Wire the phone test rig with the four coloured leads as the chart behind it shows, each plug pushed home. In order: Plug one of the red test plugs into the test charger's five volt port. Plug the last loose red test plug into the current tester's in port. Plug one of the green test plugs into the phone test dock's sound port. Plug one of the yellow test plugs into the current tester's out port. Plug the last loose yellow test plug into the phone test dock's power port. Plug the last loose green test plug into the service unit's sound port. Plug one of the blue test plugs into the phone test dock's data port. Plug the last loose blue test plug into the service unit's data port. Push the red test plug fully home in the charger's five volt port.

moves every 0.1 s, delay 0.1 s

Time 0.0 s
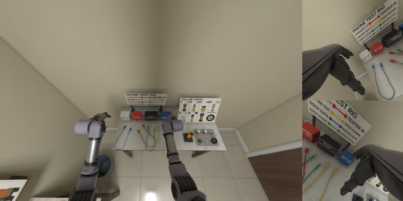C553 R537705342500600500501500600096t515488623i526605624m505606625r484606622l460602603e534646238 L416674327500600500499500400096t515512623i526395624m505394625r484394622l460398603e425651227 E500553

hold
Lm500502500
Lm500519499r501511501l500502501
Lm500544485r504542494l505524507
Lm500555462r505563467l511553495
Li500501500m500542456r504551447l512561467
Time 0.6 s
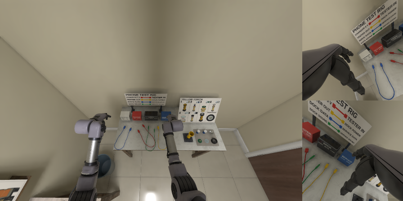C553 R537705342500600500501500600096t515488623i526605624m505606625r484606622l460602603e534646238 L416674327500600500499500400086t515512623i526395624m505427618r486422620l463412609e425651227 E500553

Lm500518468r501523457l507539453
Lr500504479l502511465
Li500499500m500501494r500501493l499498485
Li500501501m500500496r500500495l500499494
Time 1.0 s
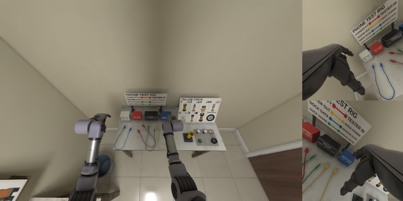C553 R537705342500600500501500600096t515488623i526605624m505606625r484606622l460602603e534646238 L416674327500600500499500400071t515512623i526396625m505456578r489460571l473463564e425651227 E500553

R506501497 L499502496499498499500t500497501i499508501
R516502491500502500500 L498506491498495498500t500493501i499512501
R527504483500503500500 L495511484496491497500t500490501i499512500r500500499
R535506477500504501500 L490514479495487496500t500489501i499511496
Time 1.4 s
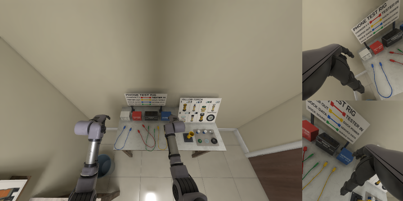C553 R542706339500600500502500600096t515488623i526605624m505606625r484606622l460602603e536647236 L415676325502600498504498400062t515507624i525405626m505456575r489460567l473463560e425651226 E500553

R540505472500505501500 L486516477494484495500t500490498i499510491
R542503468499505500500 L486517476494484495500t500489493i499510487
R541499465500504500500 L486516476495484495500t500489488i499509488
R540496462500503500500 L485515475495483496500t500490486i499509493
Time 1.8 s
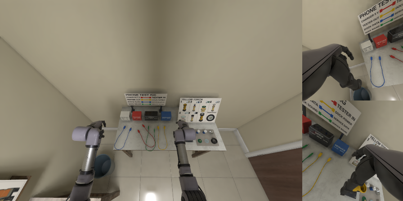C553 R561707325499600500509500600096t515488623i526605624m505606625r484606622l460602603e548654221 L409683314512599491529488405037t515491618i524422613m505456575r489460566l473463560e419652216 E500553

R536493460500502500500 L485514474495483496500t500490490i499510497
R533489460500501499500 L485514474495482496500t500490495i499510499
R529485458500499499500 L485513474495482497500t500489499i499505500
R524481457500497499500 L485512475495482498500t500494500i499505500
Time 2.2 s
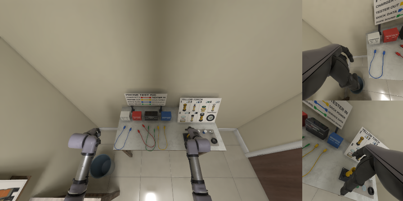C553 R573703310500600501511499599096t515488623i526605624m505606625r484606622l460602603e557656208 L404688304519597488549480415021t515480609i523432610m505456575r489460566l473463560e415652209 E500553

R518478456499496500500 L485511476496483498500
R511476458499494500500 L484510475496482499500
R505479464499494500500 L484509475497482499500t500499500
R502483473499495501500 L485509475497482500500
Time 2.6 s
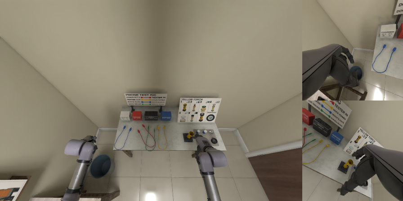C553 R580694292501600501504499600096t515488623i526605624m505606625r484606622l460602603e570654189 L398693293525596489568474432015t515475609i522436610m505456575r489460566l473463560e410650201 E500553

R500490484499497501500 L484508474497482500500t500498500
R500495494 L484507474498481500500t500501499
L483506474498481501500t500498499i500503499m500500499r500500499l500500499
L484505474498482502500i500500499r500499500l500500499
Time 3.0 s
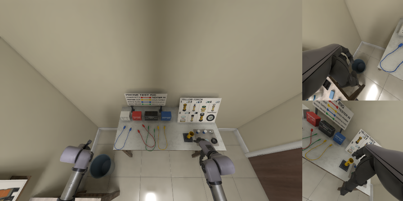C553 R580690286500600500501500600096t515488623i526605624m505606625r484606622l460602603e577651182 L391696282528596493584472454013t516474608i522436610m505456575r489460566l473463560e404647193 E500553

L485504475499482502500i500501499
L484503475499482502500i500498500r500500501l500500501
L484503475500482503500i500499501l500500501
L484502475500482503500m500500501
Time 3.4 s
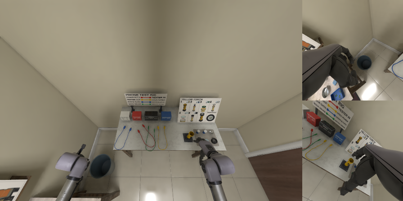C553 R580690286500600500501500600096t515488623i526605624m505606625r484606622l460602603e577651182 L384698272526597499594474478011t516472608i522436609m505456574r489460566l473463559e399643185 E500553

L485501476500482503500
L484500477501483504500
L485500477501483505500
L485499475501483505500
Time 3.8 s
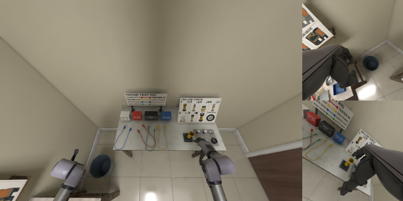C553 R580690286500600500501500600096t515488623i526605624m505606625r484606622l460602603e577652182 L378698262520598506598480503011t516472608i522436610m505456575r489460567l473463560e393637178 E500553

L484497476502483506500
L484496475503482506500
L485496475503482507500
L486495477503484507500
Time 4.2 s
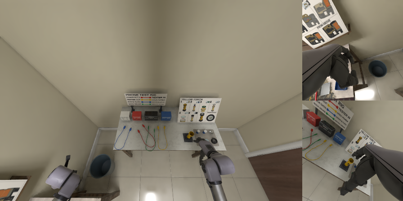C553 R580690286500600500501500600096t515488623i526605624m505606625r484606622l460602603e577652182 L370697251509599514595487528011t516472608i522436610m505456575r489460567l473463560e388630172 E500553

L486494479504484507500
L485493478504484508500
L486492478505485508500
L488492479505486508500
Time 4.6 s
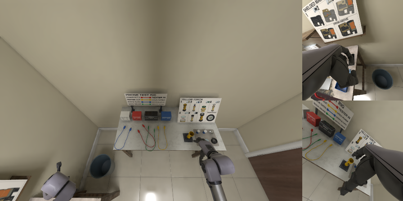C553 R580690286500600500501500600096t515488623i526605624m505606625r484606622l460602603e577652182 L363694241492597521586495551011t516472608i522436610m505456575r489460567l473463560e382621167 E500553

L489493482504487507500
L492495487503491505500
L496497493502495503500
hold
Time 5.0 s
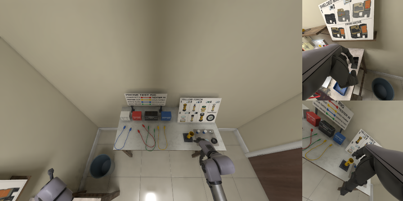C553 R580690286500600500501500600096t515488623i526605624m505606625r484606622l460602603e577652182 L359691236481595525578499563011t516472608i522436610m505456575r489460567l473463560e379616165 E500553

hold
hold
hold
L500500500 B502497496
B508491487
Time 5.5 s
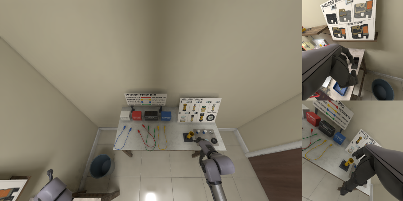C553 R580690286500600500501500600096t515488623i526605624m505606625r484606622l460602603e577652182 L359691236481595525578499563011t516472608i522436610m505456575r489460567l473463560e379616165 E500553

B515481474
B522471461
B528462449
B533456441
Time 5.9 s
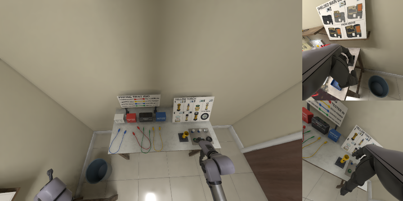C553 R584691288500600500503500600096t515488623i526605624m505606625r484606622l460602603e578652184 L362692243482595525579499561011t516472608i522436610m505456575r489460567l473463560e380617172 E500553

B537450433
B538447430
L500500499 B538445427
B538446429
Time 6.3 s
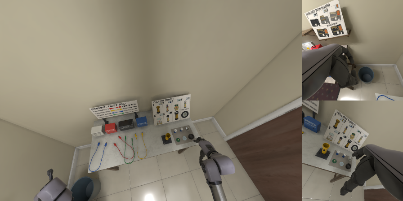C554 R586691283500600500504500600096t515488623i526605624m505606625r484606622l460602603e579653178 L363692241482595525580499560011t516472608i522436610m505456575r489460567l473463560e381618169 E500553

B536450434
B533455440
B528462448
B522470459
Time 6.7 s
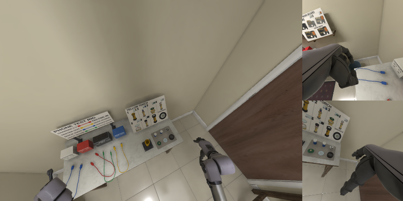C553 R591691285500600500502500600096t515488623i526605624m505606625r484606622l460602603e586652180 L369692237481595525578499562011t516472608i522436610m505456575r489460567l473463560e388617166 E500553

B515479472
B508489485
hold
hold
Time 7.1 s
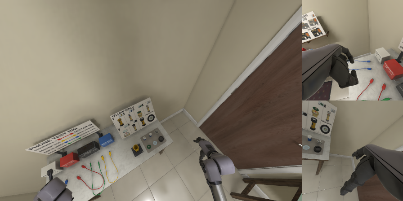C553 R581692287500600500500500600096t515488623i526605624m505606625r484606622l460602603e578654182 L361694236481595524577499563011t516472608i522436610m505456575r489460567l473463560e380619165 E500553

hold
hold
hold
hold
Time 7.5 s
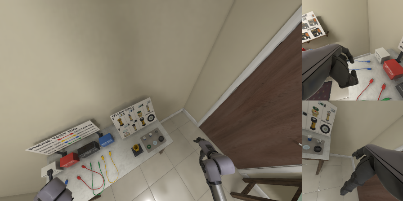C553 R580692287500600500500500600096t515488623i526605624m505606625r484606622l460602603e577654182 L360693235481595524577499563011t516472608i522436610m505456575r489460567l473463560e380618164 E500553

R500501500 L500501500
R500506500e500506500 L500506500e500506500
R500512500e500512500 L500512500e499512500
R500517500e501518500 L500517500e499517500
R500521500e500520500 L500522500e503523499
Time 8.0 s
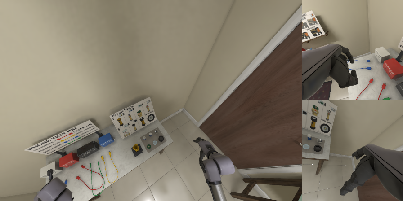C553 R581691287500600500500500600096t515488623i526605624m505606625r484606622l460602603e578652182 L361692235481595524577499563011t516472608i522436610m505456575r489460567l473463560e381617164 E500553

R500527500e498522499 L500527500e508530498
R500525500e498522500 L500525500e506528499
R500521500e500520500 L500521500e501522500
R500521500e500521500 L500521500e500521500
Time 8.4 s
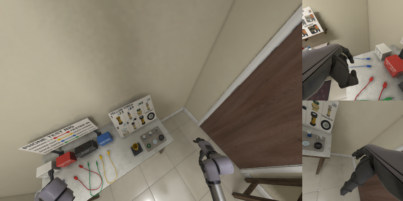C553 R582693287500600500502500600096t515488623i526605624m505606625r484606622l460602603e577653183 L361694239481595525578499562011t516472608i522436610m505456575r489460567l473463560e382620167 E500553

R500521499e500521500 L501521500e500521500
R500521500e500521500 L500521500e500521500
R500522500e500521500 L500522500e501522500
R500520500e500521500 L500520500e499520500
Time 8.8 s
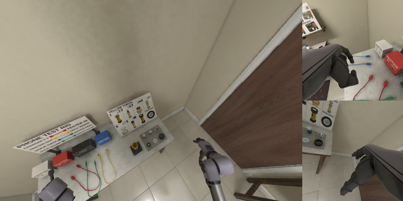C553 R584692287500600500500500600096t515488623i526605624m505606625r484606622l460602603e581652183 L364694236481595525577499563011t516472608i522436610m505456575r489460567l473463560e387619164 E500553

R500520500e500521500 L500519500e498519501
R500520500e500521500 L500520500e498519500
R500521500e500521500 L500521500e500521500
R500521500e500521500 L500522500e500522500
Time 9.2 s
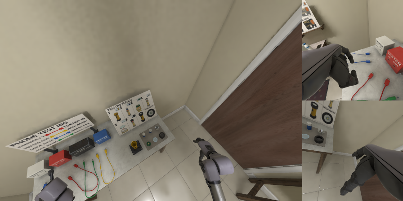C553 R581692287500600500501500600096t515488623i526605624m505606625r484606622l460602603e577652182 L360693237481595525578499563011t516472608i522436610m505456575r489460567l473463560e382619165 E500553

R500521500e500521500 L500521500e500521500
R500520500e500520500 L500519500e500520500
R500519500e501520500 L500518500e498518501
R500514500e502520500 L500515500e492512502
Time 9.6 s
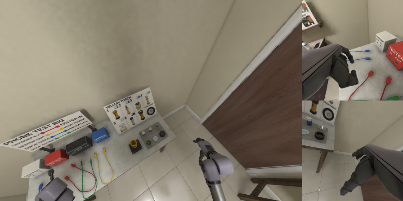C553 R582690284500600500501500600096t515488623i526605624m505606625r484606622l460602603e578650179 L361691234481595525578499563011t516472608i522436610m505456575r489460567l473463560e383617162 E500553

R500508500e502514500 L500509500e492506502
hold
hold
hold
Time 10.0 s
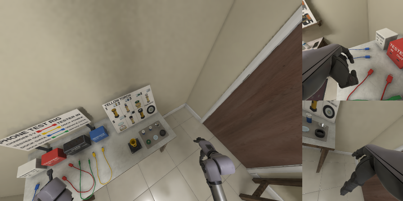C554 R584689284500600500501500600096t515488623i526605624m505606625r484606622l460602603e580651180 L363691234481595525578499563011t516472608i522436610m505456575r489460567l473463560e382616163 E500553

hold
hold
E505505
E524522
E549546
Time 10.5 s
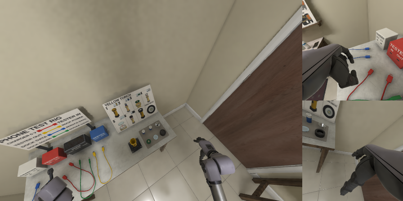C554 R584690284500600500501500600096t515488623i526605624m505606625r484606622l460602603e580651179 L363691234481595525578499563011t516472608i522436610m505456575r489460567l473463560e382616164 E501554

E566561
E562557
hold
hold
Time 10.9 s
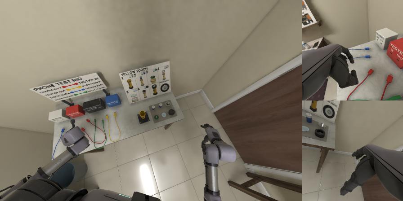C565 R587684270500600500523500597096t515488623i526605624m505606625r484606622l460602603e561646169 L361686269487595528590499544011t516472608i522436610m505456575r489460567l473463560e365610196 E515567

hold
hold
hold
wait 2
L487506505499504500500
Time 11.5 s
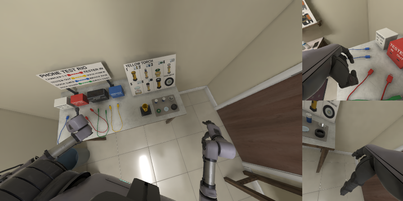C569 R590683265500600500529500596096t515488623i526605624m505606625r484606622l460602603e556645166 L364685280489595529592499538011t516472608i522436610m505456575r489460567l473463560e362610206 E517569

L473512509497509500500
L460516513496513500500
L454520516495516499500
L452522517495517499500
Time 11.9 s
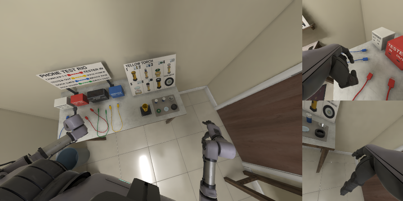C569 R590683265500600500529500596096t515488623i526605624m505606625r484606622l460602603e556645166 L354689283492596526596500527011t516472608i522436610m505456575r489460567l473463560e357602211 E517569

L453524516495516500500
L462529513496513500500
L472536510498510500500
L486536506499505500500
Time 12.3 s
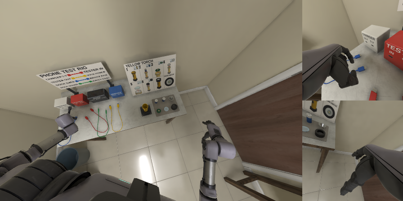C569 R596684263500600500529500596096t515488623i526605624m505606625r484606622l460602603e563645164 L341700286498598520600500506011t516472608i522436610m505456575r489460567l473463560e364605211 E517569

L497529503
L501517502
L501507500
L500501500
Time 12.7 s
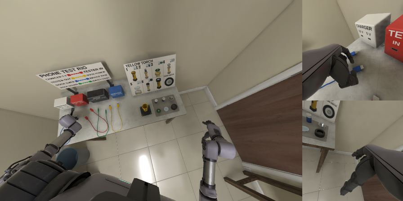C569 R590683265500600500529500596096t515488623i526605624m505606625r484606622l460602603e556645166 L331712291500598519600500501011t516472608i522436610m505456575r489460567l473463560e367619215 E517569

hold
hold
hold
hold
L499505499500498500500
